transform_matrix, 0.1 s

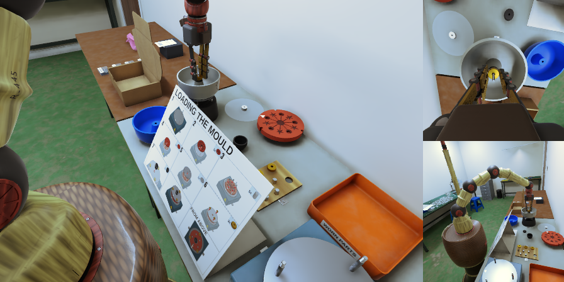R 660 374 188, -1 0 -100, -100 0 1, 28. Base. Camera 141 -269 613, 49 54 -69, 74 -67 1
matrix: -0.002 -1.000 -0.007 0.660 -1.000 0.002 -0.002 0.374 0.002 0.007 -1.000 0.188; gripper: 0.028
base: 0.000 0.000 0.000

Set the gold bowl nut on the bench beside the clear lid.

matrix: 0.491 -0.871 -0.008 0.661 -0.871 -0.491 0.001 0.374 -0.005 0.006 -1.000 0.192; gripper: 0.000
